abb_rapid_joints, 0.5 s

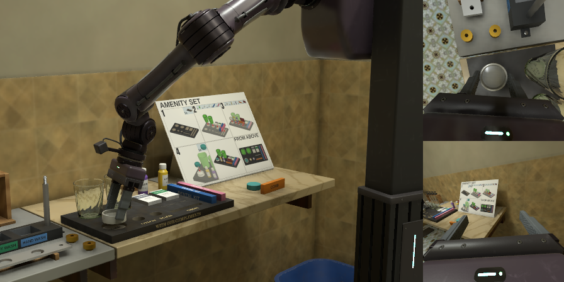R joints -27 80 -45 82 65 52 -95, 358 -406 1039, 70 71 -7, 71 -70 -3, 110. L joints -47 56 19 89 -46 -39 -29, 215 597 855, -2 33 -94, 100 6 0, 57. Torso joints 900. Base. Camera -1122 1030 1290, 87 -45 -18, -46 -89 0
T_ROB_R: MoveAbsJ [-27.1,80.3,-44.7,81.8,64.8,52.0,-94.7], vmax, fine, tool0;
T_ROB_R: g_MoveTo 110.0;
T_ROB_L: MoveAbsJ [-46.7,55.7,18.8,89.2,-46.4,-39.4,-28.6], vmax, fine, tool0;
T_ROB_L: g_MoveTo 56.9;
Set_torso [900.4];
Set_base [0.0,0.0,0.0];

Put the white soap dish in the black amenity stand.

T_ROB_L: MoveAbsJ [-44.1,55.4,15.3,86.9,-44.1,-39.2,-30.1], vmax, fine, tool0;
T_ROB_L: g_MoveTo 47.1;
Set_base [-0.1,-0.2,0.0];
